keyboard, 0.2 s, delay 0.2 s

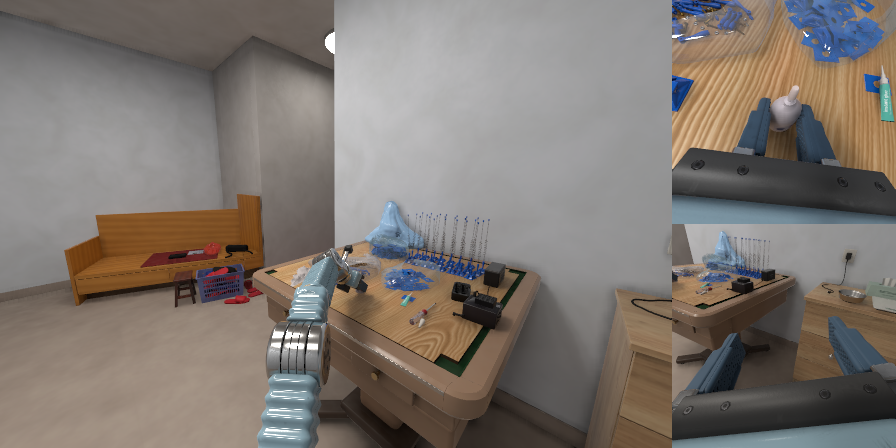R 425 250 -33, 33 7 94, 92 -27 -30, 94. L 85 381 824, 49 61 63, 78 3 -63, 31. Camera 420, 0 18 98, 100 0 0

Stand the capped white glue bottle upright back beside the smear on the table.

L> x6
